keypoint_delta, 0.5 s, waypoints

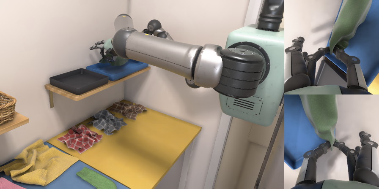R -48 354 1438, -56 70 44, -63 -70 33, 1, tips 0 -10 144, 23 78 145, 0 9 146, -23 77 145. L -170 353 1252, -46 65 61, 74 66 -15, 0, tips 0 10 144, 23 -78 145, 0 -8 145, -23 -78 145. Base. Camera 1549, 3 41 91, 100 -8 0

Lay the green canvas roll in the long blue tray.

R496533504495496501501502498t500520489i500500500m500469481r500500500 L496534502494494503501500501t500482491i500500499m500527484r500500500 B500500500
